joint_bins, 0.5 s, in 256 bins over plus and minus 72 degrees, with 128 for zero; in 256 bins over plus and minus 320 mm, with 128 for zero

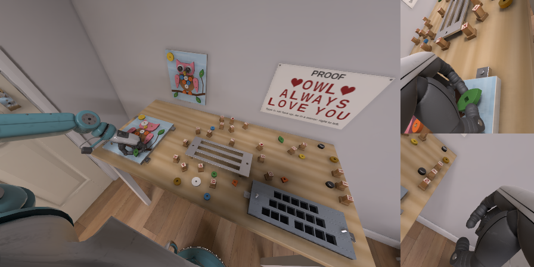R joints 82 122 -80 136 73 -47 34, 330 -473 166, 0 0 -100, 99 -17 0, 9, tips 18 29 106, 18 64 108, 7 43 74. L joints 59 94 -80 104 126 -38 -69, 377 433 25, 0 0 -100, -61 79 0, 9, tips 18 -30 106, 18 -63 108, 6 -44 63. Torso joints 264. Base. Head 23 46. Camera 160 31 520, 64 27 -72, 39 -92 0

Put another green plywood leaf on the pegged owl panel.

128 128 128 128 128 128 128 25 128 128 128 128 128 128 128 128 128 127 126 127 126 129 130 125 0 128 128 128 128 128 128 128 128 128 128 128 128 128 128 128
